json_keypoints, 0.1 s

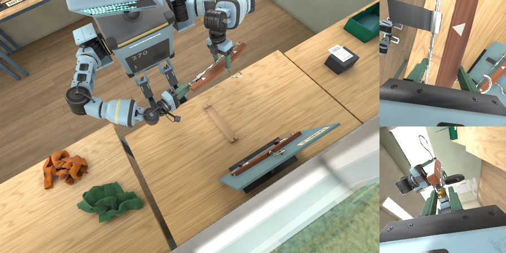R 485 59 280, -27 96 0, -5 -2 -100, 27. L 458 266 292, 21 5 -98, 94 27 21, 68. Base. Camera 1051 -110 1074, -43 10 -90, 46 88 -12
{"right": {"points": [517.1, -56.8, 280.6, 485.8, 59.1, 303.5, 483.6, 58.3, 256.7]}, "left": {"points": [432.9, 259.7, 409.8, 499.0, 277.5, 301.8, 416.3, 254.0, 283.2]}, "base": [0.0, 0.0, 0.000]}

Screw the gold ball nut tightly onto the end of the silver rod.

{"right": {"points": [516.6, -56.9, 282.3, 485.1, 59.2, 307.1, 483.1, 57.9, 254.4]}, "left": {"points": [432.4, 260.2, 411.4, 479.9, 272.1, 299.2, 434.6, 259.2, 289.0]}, "base": [-0.1, 0.1, 0.000]}
